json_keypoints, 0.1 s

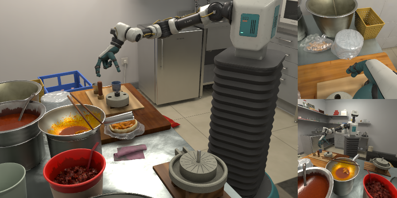R 479 -568 217, 33 40 -86, 40 -88 -26, 94, tips 15 -8 124, 23 102 125, 7 101 125, -10 40 66, -21 39 59. Base. Camera 1584 381 719, -77 -49 -41, -54 84 -1
{"arm": {"points": [439.8, -616.0, 320.3, 456.8, -518.1, 232.1, 502.1, -618.7, 202.9], "thumb": [14.9, -7.5, 124.1], "index": [23.3, 101.7, 125.3], "middle": [6.6, 101.5, 125.0], "ring": [-9.6, 40.2, 65.8], "little": [-21.5, 39.3, 59.2]}, "base": [0.0, 0.0, 0.000]}

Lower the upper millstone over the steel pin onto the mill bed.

{"arm": {"points": [422.5, -602.5, 290.5, 455.3, -508.2, 202.8, 483.4, -614.7, 173.0], "thumb": [14.8, -7.1, 124.1], "index": [23.3, 101.7, 125.4], "middle": [6.6, 101.6, 125.0], "ring": [-9.6, 40.3, 65.7], "little": [-21.3, 39.4, 59.2]}}
